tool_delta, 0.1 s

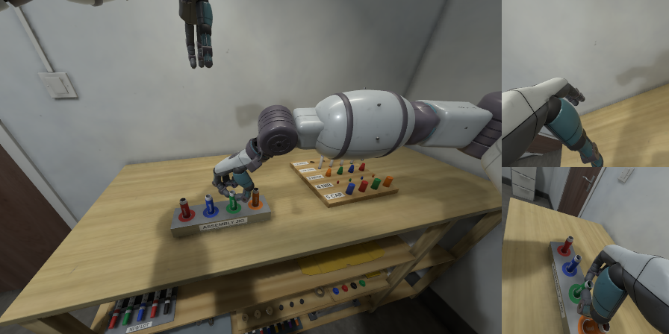R -55 342 388, 0 100 -1, -87 1 50, 7, tips 24 37 133, 27 74 135, 9 55 81. L -136 -14 555, 0 100 0, 41 0 -91, 119, tips 22 14 152, 30 -130 154, 6 -130 154. Base. Camera 1262, 0 52 86, 100 0 0

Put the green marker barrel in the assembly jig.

R500500501500500500497t501502500i500499499m500500500 L500500500 B500500500
